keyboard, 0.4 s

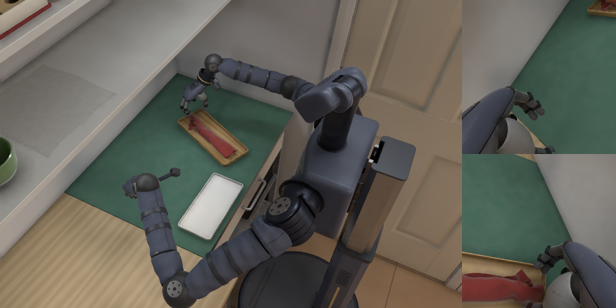R -118 1202 1316, 12 99 4, -96 13 -27, 50, tips 15 14 124, 24 79 126, 6 80 125, -10 41 66, -21 39 60. L -268 1185 859, 0 100 0, 55 0 -83, 48, tips 15 -15 125, 23 -78 126, 6 -78 125, -10 -40 66, -22 -39 60. Base. Camera 2105, 1 74 67, 100 -2 0

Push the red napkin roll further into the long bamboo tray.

R> d13 r58 s9 i2 q7 l5 x1 L> x1
